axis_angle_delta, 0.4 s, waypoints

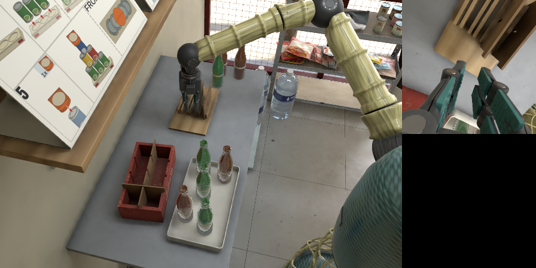R 802 -298 151, 0 1 -100, -94 -33 0, 22. Camera 468 631 1167, 19 -60 -77, -95 -30 0

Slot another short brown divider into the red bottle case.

position: -0.2 -7.4 -0.8; rotation: -0.01 -0.01 -1.00 16.1
